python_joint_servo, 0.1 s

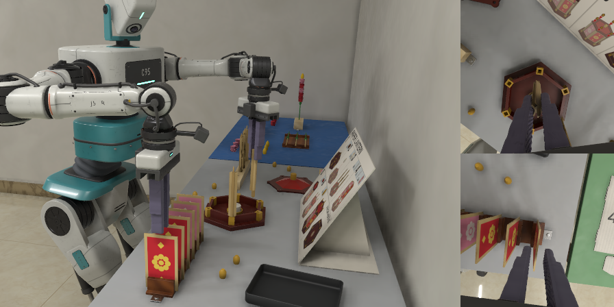R joints 91 72 -88 92 90 -93 9, 452 -449 161, 0 -1 -100, 18 -98 1, 20. L joints 94 12 -86 76 93 -96 -55, 503 29 190, -1 1 -100, 87 -49 -1, 13. Torso joints 315. Base. Camera 869 -1168 559, -33 90 -28, 93 36 3
right.servo_j([1.589, 1.264, -1.529, 1.610, 1.572, -1.631, 0.165])
right.gripper.move(0.020)
left.servo_j([1.636, 0.212, -1.506, 1.325, 1.622, -1.674, -0.961])
left.gripper.move(0.013)
torso.move(0.315)
base.move(0.000, 0.000, 0.000)

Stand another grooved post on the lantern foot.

right.servo_j([1.589, 1.264, -1.528, 1.609, 1.574, -1.631, 0.164])
left.servo_j([1.635, 0.043, -1.506, 1.081, 1.598, -1.667, -0.889])
left.gripper.move(0.000)
